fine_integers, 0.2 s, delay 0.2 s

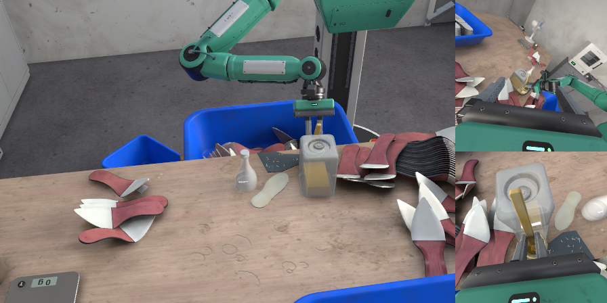R 535 -249 97, 61 -6 -79, -9 -100 1, 16. L 549 55 405, 23 -91 -35, -85 -36 38, 110. Camera 1546 -524 967, -76 2 -65, 8 99 -6
53466,-24931,9665,29386,-1222,10018,1613,54862,5463,40524,18394,-8949,9102,11000

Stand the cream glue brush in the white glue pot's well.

53632,-24991,9529,29397,-1212,9926,1515,54878,5463,40515,18389,-8952,9111,11000
